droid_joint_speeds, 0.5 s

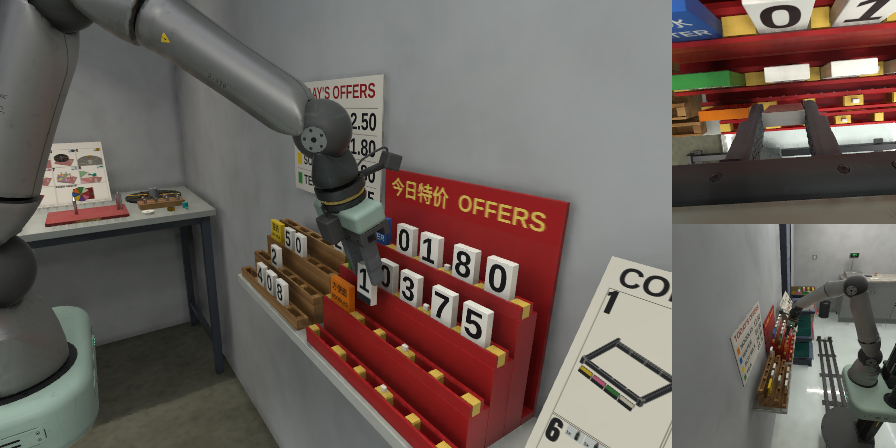R joints 11 17 -22 108 26 42 -49, 518 -227 168, 34 1 -94, 1 -100 0, 35. Torso joints 504. Base. Camera 184 -683 408, 50 82 -28, 85 -52 0

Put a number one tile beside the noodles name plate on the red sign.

[0.05, 0.07, 0.04, 0.04, 0.08, -0.09, -0.10, 0.76, 0.000, 0.000, 0.000, 0.000]
